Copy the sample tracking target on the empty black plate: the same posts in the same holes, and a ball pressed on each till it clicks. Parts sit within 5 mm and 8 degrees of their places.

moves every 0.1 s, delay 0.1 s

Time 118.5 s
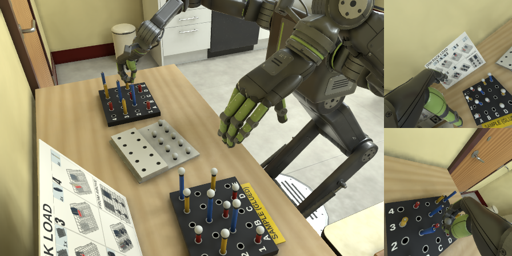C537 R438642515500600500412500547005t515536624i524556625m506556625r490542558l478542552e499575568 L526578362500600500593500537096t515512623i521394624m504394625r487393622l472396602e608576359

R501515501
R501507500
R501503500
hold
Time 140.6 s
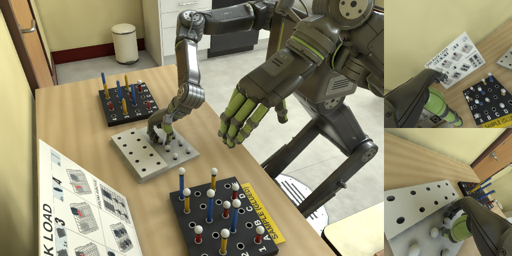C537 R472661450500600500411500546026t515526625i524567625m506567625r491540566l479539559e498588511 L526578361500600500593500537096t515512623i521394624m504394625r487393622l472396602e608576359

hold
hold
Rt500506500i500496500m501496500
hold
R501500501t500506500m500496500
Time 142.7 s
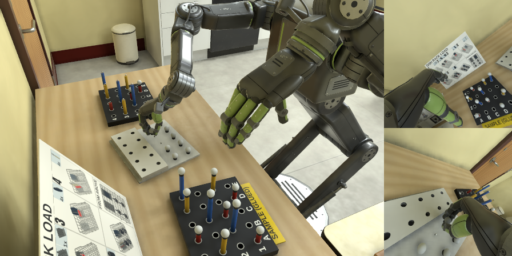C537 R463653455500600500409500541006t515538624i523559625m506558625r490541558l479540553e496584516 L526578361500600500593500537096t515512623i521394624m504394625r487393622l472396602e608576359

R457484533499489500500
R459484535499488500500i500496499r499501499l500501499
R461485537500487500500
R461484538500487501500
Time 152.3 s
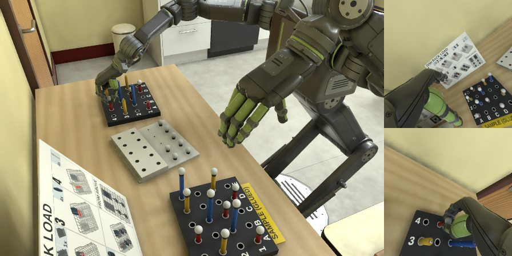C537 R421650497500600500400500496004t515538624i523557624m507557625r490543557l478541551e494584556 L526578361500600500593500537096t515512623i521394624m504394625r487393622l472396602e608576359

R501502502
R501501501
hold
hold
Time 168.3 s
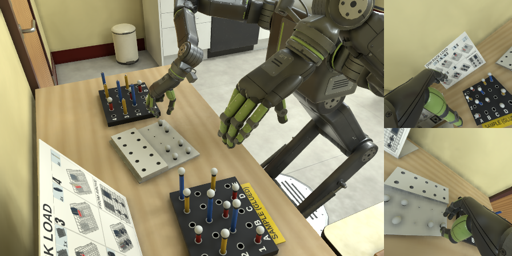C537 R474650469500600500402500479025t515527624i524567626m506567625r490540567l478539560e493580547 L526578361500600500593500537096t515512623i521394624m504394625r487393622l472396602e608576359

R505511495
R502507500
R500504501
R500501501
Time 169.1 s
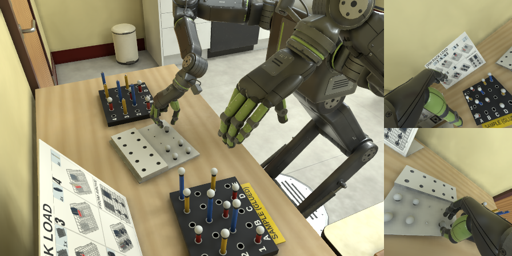C537 R476655466500600500402500479025t515527624i524567626m506567625r490540567l478539560e493582545 L526578361500600500593500537096t515512623i521394624m504394625r487393622l472396602e608576359

R501513502
R501511501
R501508501
R501505501
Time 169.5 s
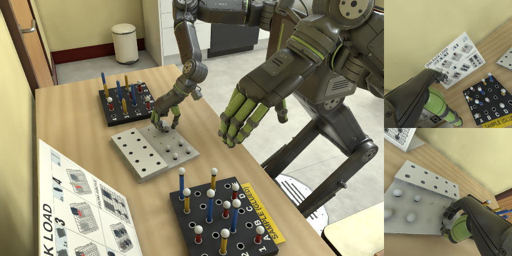C537 R476661467500600500402500479025t515527624i524567626m506567625r490540567l478539560e493584544 L526578361500600500593500537096t515512623i521394624m504394625r487393622l472396602e608576359

R501502501
hold
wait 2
Rt500504500i500493499m500495500
R500500501
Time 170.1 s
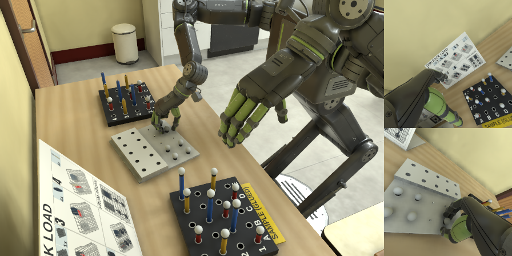C537 R476662467500600500402500479024t515527624i524566626m506566625r490540567l478539560e493585543 L526578361500600500593500537096t515512623i521394624m504394625r487393622l472396602e608576359

Ri500494500m500495500
Rt499503500i500496500m500495500
Rt499503500i500496500m500495500
Rt500503500m500495500
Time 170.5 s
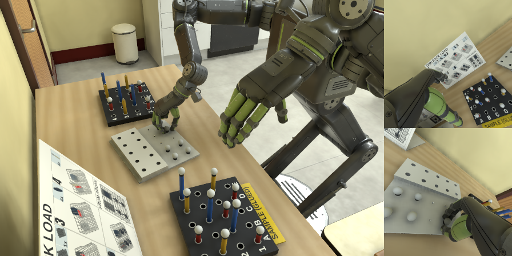C537 R476662467500600500402500479012t515532624i524558625m506560625r490540567l478539560e493585543 L526578361500600500593500537096t515512623i521394624m504394625r487393622l472396602e608576359

Rt500504500
Rt500504500
Rt500503499i499498499m500498499r500500499l501500499
Rt501506498i499496499m500496498r500500497l501500497
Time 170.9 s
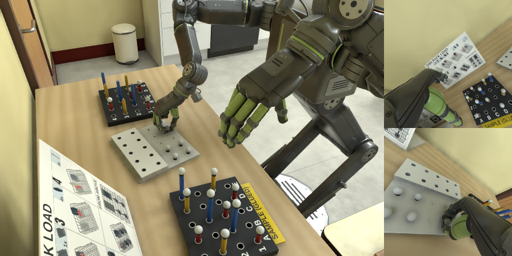C537 R476662467500600500402500479007t515535624i524557625m506557626r490540566l478539560e493585543 L526578361500600500593500537096t515512623i521394624m504394625r487393622l472396602e608576359

Rt501506498m500496498
Ri499496499m500495498r500500497
R501494502r500500497l501500497
R500485502t500505499i499496499
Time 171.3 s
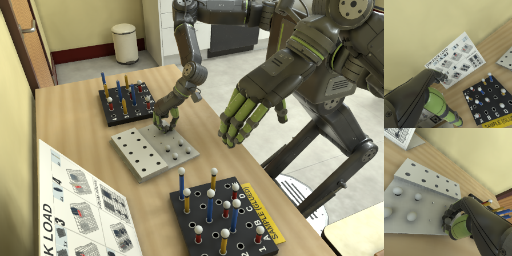C537 R476661467500600500402500479005t515536624i523555625m506556625r490540563l479539556e493585544 L526578361500600500593500537096t515512623i521394624m504394625r487393622l472396602e608576359

R495476506r500500497
R486469512t500506498m500497499r500500497l500500498
R476467520l500500498
R469470527r500501497l500501498
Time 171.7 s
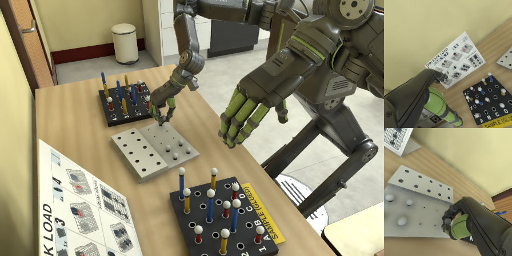C537 R471649471500600500402500479005t515536624i523555625m506556625r490540559l479539553e494578551 L526578361500600500593500537096t515512623i521394624m504394625r487393622l472396602e608576359

R465475531
R463479532t500505499i500498499l500501499
R462481532t500503499m500498499r500502499l500501499
R461481533l500501500
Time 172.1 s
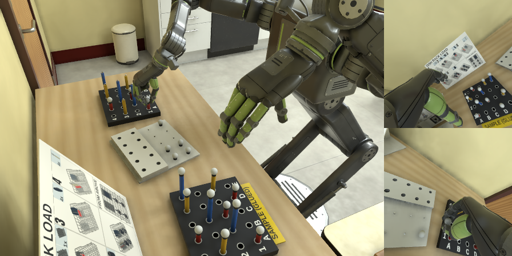C537 R455640484500600500402500479005t515535624i524555625m507556625r490541557l478541552e497575563 L526578362500600500593500537096t515512623i521394624m504394625r487393622l472396602e608576359

R461482533t500504499r500501500e507494518
R462482533t500505499
R462482533t500506499m499497499
R462483533500500501500t500506498r499501499
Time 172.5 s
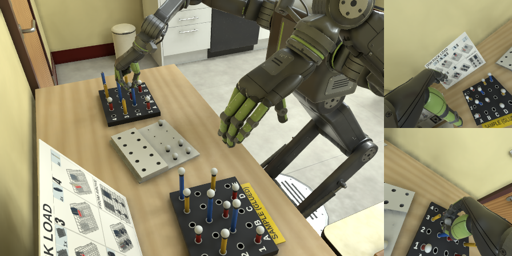C537 R440634496501600500402501479005t515535624i524555625m507556625r490542557l478541552e499573569 L526578361500600500593500537096t515512623i521394624m504394625r487393622l472396602e608575359

R461483533i499497499l500500499
R461485533t500506498i499496499m500496498
R464493532
R469503528
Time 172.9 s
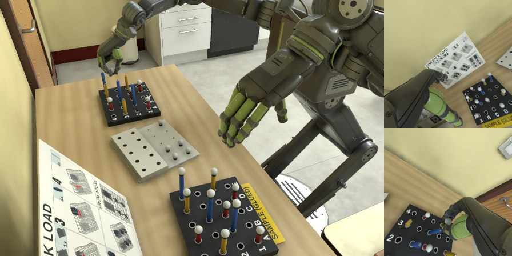C537 R421627512500600500402500478004t515536623i524554625m506556625r489543557l478541551e500574571 L526578362500600500593500537096t515512623i521394624m504394625r487393622l472396602e608576359

R477516521
R485525513500501501500
R492527508
R497520504
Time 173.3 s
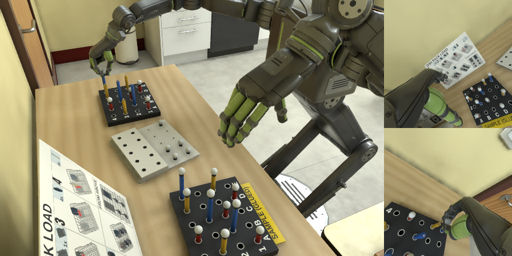C537 R414635518500600500402500479004t515536624i524554625m506555625r489543557l478541551e499578569 L526578362500600500593500537096t515512623i521394624m504394625r487393622l472396602e608576359

R500512502
R502506500
R502503500
hold
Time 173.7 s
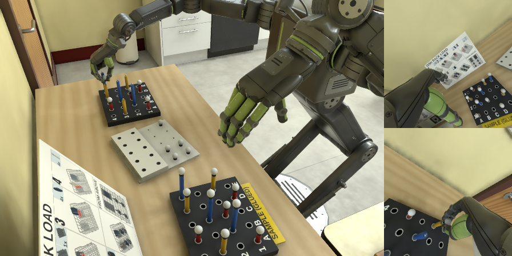C537 R413641518500600500402500479004t515536624i524554625m506555625r489543557l478541551e498581569 L526578362500600500593500537096t515512623i521394624m504394625r487393622l472396602e609576359

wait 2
R500500500
R500502499
R500502499
R500502499
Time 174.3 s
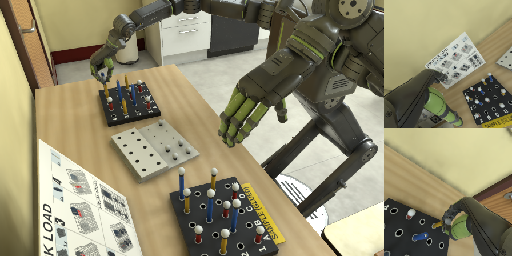C537 R413642518500600500402500479004t515536624i524554625m506555625r489543557l478541551e498582568 L526578362500600500593500537096t515512623i521394624m504394625r487393622l472396602e608576359

R500502500
hold
R501501501
R501501501
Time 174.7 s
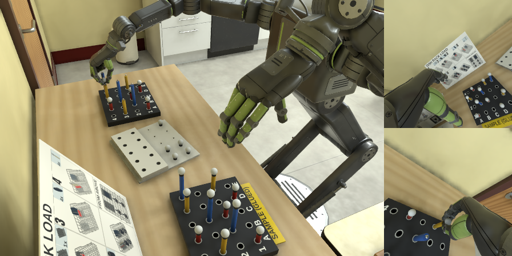C537 R413643518500600500402500479004t515536624i524554625m506555625r489543557l478541551e498582568 L526578362500600500593500537096t515512623i521394624m504394625r487393622l472396602e608576359

R501502501
hold
R501501500
hold
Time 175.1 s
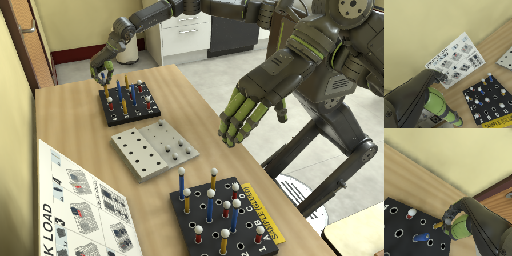C537 R413644518500600500402500479004t515536624i524554625m506555625r489543557l478541551e498583568 L526578362500600500593500537096t515512623i521394624m504394625r487393622l472396602e608576359

hold
hold
R501499501t500503499i500498499m500498499
R501500501t500501500i500499500m500499500
Rt500498500i500502500m500502500
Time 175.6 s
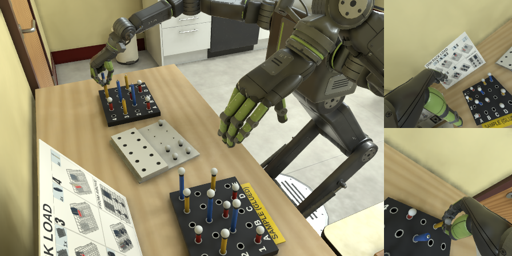C537 R413644518500600500402500479004t515535624i524554625m506556625r489543557l478541551e498583568 L526578362500600500593500537096t515512623i521394624m504394625r487393622l472396602e608576359

R502499501t500496500i500505500m500505500
R503498501t500491500i501511500m500512500r500500502l500500501
R503495501t500491500i500512500m500511500r500498504l500499504
R502491500t500495500i500508500m500507500r500499503l500499503
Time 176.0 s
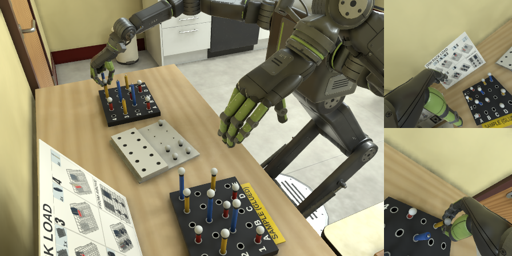C537 R413644518500600500402500479018t515529624i524562625m506563625r490543557l478541552e498582569 L526578362500600500593500537096t515512623i521394624m504394625r487393622l472396602e608576359

R502488500r501497504l501498505
R501487501r501498504l501500503
R500488501
Rr500500502l500500502
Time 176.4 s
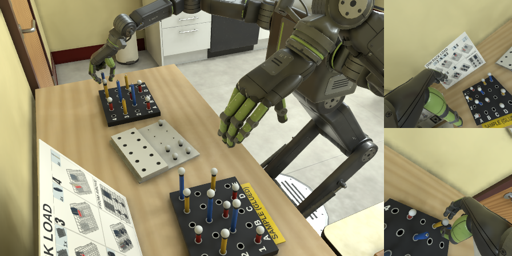C537 R414640518500600500402500479026t515526624i524567625m506568625r490540562l478539557e498581569 L526578362500600500593500537096t515512623i521394624m504394625r487393622l472396602e608576359

Rr500500502
hold
Rl501500501
Rt500503500i500496500m500496500r500501501
R501497501
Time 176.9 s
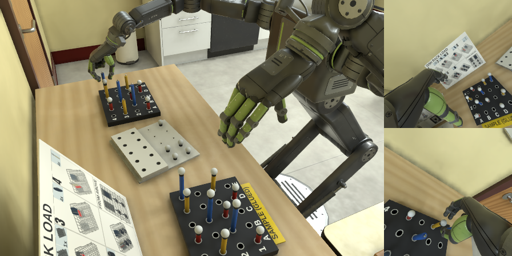C537 R413639518500600500402500479026t515526624i524567625m506568625r491539565l478539559e498581569 L526578362500600500593500537096t515512623i521394624m504394625r487393622l472396602e608576359

Rm500496500
R501497500t500502500i500496500m500495500
Rt500502500
Rt500502500i500496500m500495500
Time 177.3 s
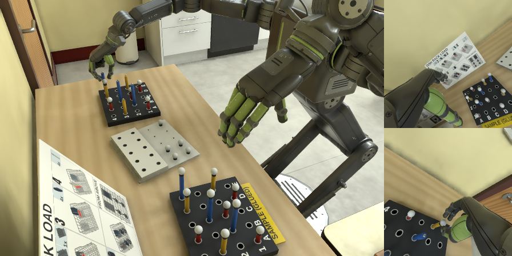C537 R413638518500600500402500479017t515529624i524562625m506562625r491540566l479540559e499580569 L526578362500600500593500537096t515512623i521394624m504394625r487393622l472396602e608576359

R501500501t500503500i500496500m500495500
R501501501i500496500
R501502501t500503500i500497500
R501504501t500503500e498500497
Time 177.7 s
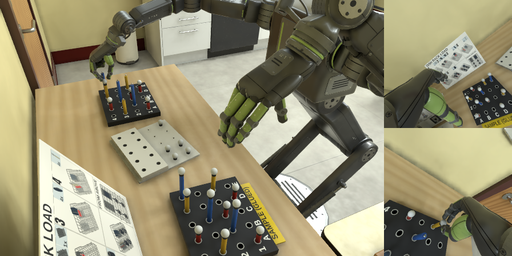C537 R413638518500600500402500479010t515532624i524558625m506557625r491540566l479540559e499580569 L526578362500600500593500537096t515512623i521394624m504394625r487393622l472396602e608576359

R501505501e499500498
R501505500t500503500e498502497
R501506500t501506498i499497499m500496498r499500499e500501498
Rt502515495i498492497m500492496r499500497l500500498e499502498
